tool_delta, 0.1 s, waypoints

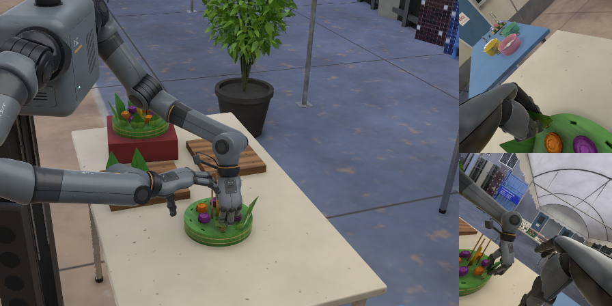R -73 766 1203, 39 86 33, 78 -50 39, 96, tips 17 -13 122, 29 106 123, 6 107 125, -18 107 121. L 10 939 1365, -6 96 26, -21 -26 94, 3, tips 16 -35 124, 24 -54 125, 6 -55 125, -14 -43 56. Base. Camera 1038, 1 47 88, 100 -3 0

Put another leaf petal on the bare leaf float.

R500500500501501499500t500500500i500500500m500500500r500500500 L500498508499500501497t503479493i499512496m500509495r500501501 B500500500
